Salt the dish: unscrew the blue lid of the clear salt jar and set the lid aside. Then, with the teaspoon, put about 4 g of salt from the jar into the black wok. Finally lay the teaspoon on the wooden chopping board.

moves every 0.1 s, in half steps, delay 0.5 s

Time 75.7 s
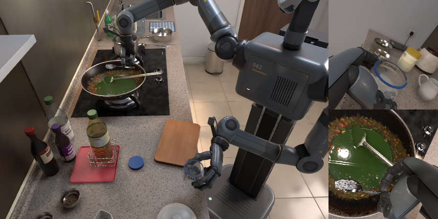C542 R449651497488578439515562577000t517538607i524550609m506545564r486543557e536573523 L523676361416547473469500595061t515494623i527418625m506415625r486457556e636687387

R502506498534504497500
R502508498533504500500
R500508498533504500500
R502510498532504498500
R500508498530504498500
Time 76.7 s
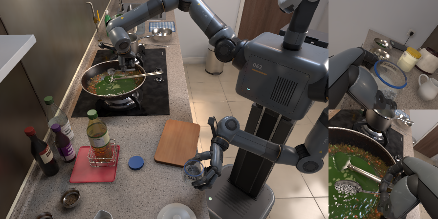C542 R450656497489599494522508597000t517538607i524550609m506545564r486543557e522578517 L523676361416547473469500595061t515494623i527418625m506415625r486457556e636687386

R500504498512500500500
Rt501506497i499494496
R502500500502500500500
hold
hold
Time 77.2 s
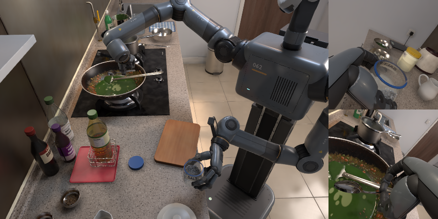C542 R450657498490599514525489596000t517538607i524550609m506545564r486543557e515589517 L523676361416547473469500595061t515494623i527418625m506415625r486457556e636687386

hold
hold
hold
hold
hold
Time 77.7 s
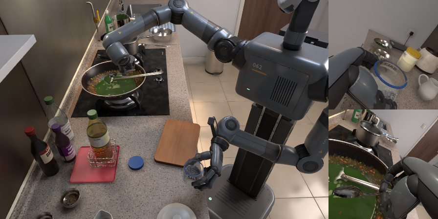C542 R450658498490598517525486596000t516538607i524550608m506545564r486543557e514591518 L523676361416547473469500595061t515494623i527418625m506415625r486457556e636687386

hold
hold
hold
hold
hold
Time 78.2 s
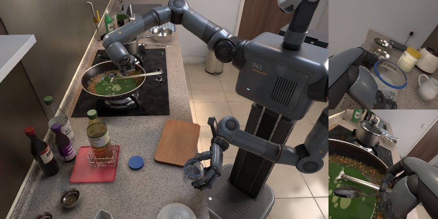C542 R450658498490598517525486596000t516538607i524550608m506545564r486543557e514591518 L523676361416547473469500595061t515494623i527418625m506415625r486457556e636687386

hold
R519496480493496497500
R537490460487492494500
R556484442482488493500
R568480430478486490500
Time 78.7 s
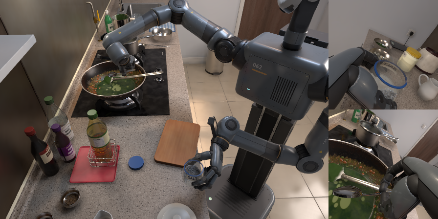C542 R450658498490598517525486596000t516538607i524550608m506545564r486543557e514591518 L523676361416547473469500595061t515494623i527418625m506415625r486457556e636687386

R573480425473484489500
R573482423473484489500e531466502
R574486420473484487500
R572494421473484487500
R571512423473484489500
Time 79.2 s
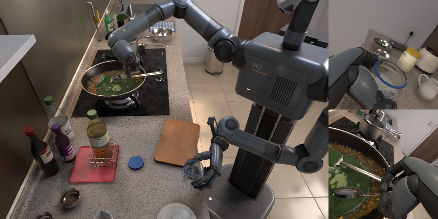C542 R461655486494600504516497599000t516538607i524549608m506545564r486543557e519581516 L523676361416547473469500595061t515494623i527418625m506415625r486457556e636687386

R571530425473484489500
R565548428475484488500
R560560433478486490500
R557568436478486490500
R557570438478488490500
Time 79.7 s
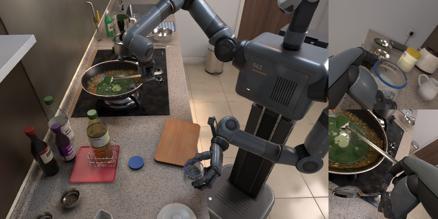C542 R481654464505598480502520598000t516538607i524549608m506545564r486543557e525575517 L523676361416547473469500595061t515494623i527418625m506415625r486457556e636687386

R559570438478488490500
R559568438478486492500
R559572438480486492500
R552574443482488493500
R537584458485492495500
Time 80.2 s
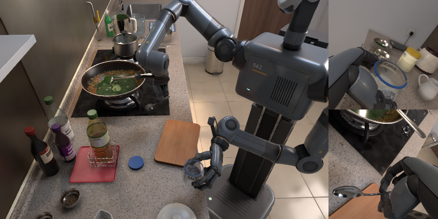C542 R498670446518591462492540591000t516538607i524549608m506545564r486543557e518585518 L523676361416547473469500595061t515494623i527418625m506415625r486457556e636687387

R522588477491496498500
R511576492
R504554499
R502528502
R500508502500500500500
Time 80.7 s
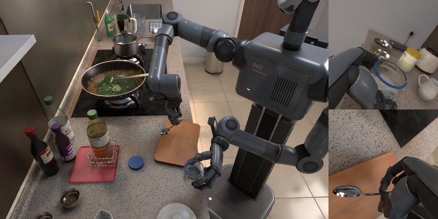C542 R512690430529581450485556582000t516538607i524549608m506545564r486543557e507610515 L523676361416547473469500595061t515494623i527418625m506415625r486457556e636687387

hold
hold
hold
R500502500
R500508500
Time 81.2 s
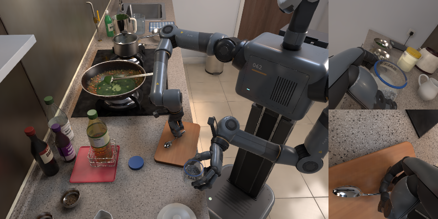C542 R514703429530581449485557581000t516538607i524549608m506545564r486543557e506619514 L523676361416547473469500595061t515494623i527418625m506415625r486457556e636687387

R500510500
R500510500
R500500500
hold
hold
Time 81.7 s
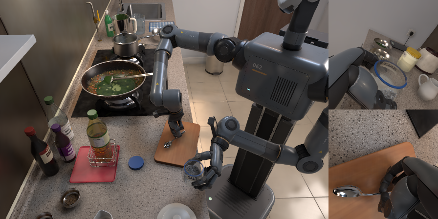C542 R514703429530581449485557581000t516538607i524549608m506545564r486543557e506620514 L523676361416547473469500595061t515494623i527418625m506415625r486457556e636687386

hold
hold
hold
Rt502505498i500497498
Rt501501500i500499500
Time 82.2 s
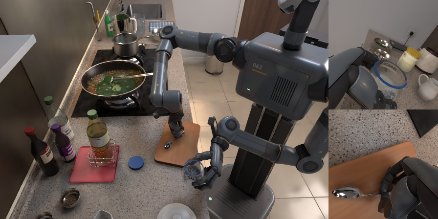C542 R514704429530581449485557581000t516538607i524549608m506545564r486543557e506620514 L523676361416547473469500595061t515494623i527418625m506415625r486457556e636687386

Rt500499500i500501500
Rt500498500i500501500
Rt500498499i500502500
Rt500498499i500503500
Rt501494501i501510501m500499502r500499502
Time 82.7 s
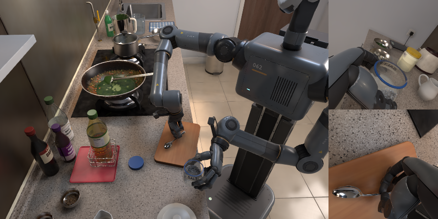C542 R514704429530581449485557581000t516537607i524549608m506545564r486543557e506620514 L523676361416547473469500595061t515494623i527418625m506415625r486457556e636687386

R500500500t502488501i502519501m500500506r500499505
Rt501490501i502521501m500499507r500498506
Rt501496500i502520502m500500507r500499506
Rt501501500i502518503m500500505r500499505
Ri501516504
